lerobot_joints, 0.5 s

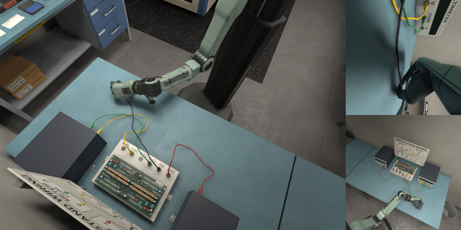R joints -11 13 93 -56 -72 -6, 653 -102 14, -4 -84 -54, 100 -5 1, 7, tips 19 38 148, 21 76 150, 8 53 89, -14 48 80. Torso joints 620. Base. Camera 717 510 816, -26 -36 -90, -86 51 4
{"j1.pos": -10.5, "j2.pos": 12.8, "j3.pos": 93.1, "j4.pos": -56.2, "j5.pos": -72.5, "j6.pos": -6.3, "grip.pos": 6, "thumb_x.pos": 19.5, "thumb_y.pos": 38.4, "thumb_z.pos": 148.4, "index_x.pos": 20.6, "index_y.pos": 75.8, "index_z.pos": 150.5, "middle_x.pos": 7.9, "middle_y.pos": 52.6, "middle_z.pos": 89.1, "ring_x.pos": -13.6, "ring_y.pos": 48.1, "ring_z.pos": 79.8, "t1.pos": 619.9, "forward.pos": 0.0, "left.pos": 0.0, "turn_left.pos": 0.0}

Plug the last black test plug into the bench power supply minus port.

{"j1.pos": -10.3, "j2.pos": 12.8, "j3.pos": 92.8, "j4.pos": -55.8, "j5.pos": -72.6, "j6.pos": -6.5, "grip.pos": 0, "thumb_x.pos": 19.6, "thumb_y.pos": 45.9, "thumb_z.pos": 149.0, "index_x.pos": 21.7, "index_y.pos": 65.0, "index_z.pos": 150.1, "middle_x.pos": 7.8, "middle_y.pos": 52.8, "middle_z.pos": 89.0, "ring_x.pos": -13.6, "ring_y.pos": 48.1, "ring_z.pos": 79.9, "t1.pos": 619.6, "forward.pos": 0.0, "left.pos": 0.0, "turn_left.pos": 0.0}
